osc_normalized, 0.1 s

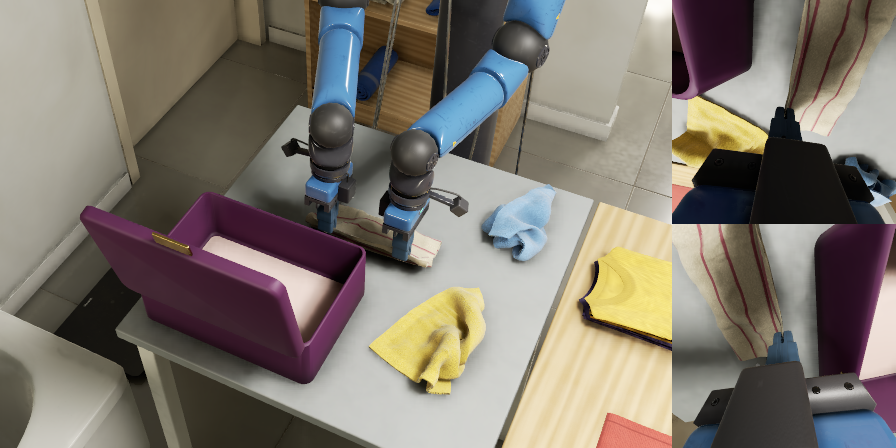R 535 -5 63, 9 0 -100, 99 6 9, 2. L 526 144 63, 9 0 -100, -99 -5 -9, 2. Base. Camera 1448 541 1225, -58 -34 -74, -50 87 0

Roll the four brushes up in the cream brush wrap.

[0.011, 0.001, -0.034, 0.000, -0.017, 0.000, 0.94, 0.012, 0.001, -0.030, -0.002, -0.008, 0.000, 0.94, 0.000, 0.000, 0.000]
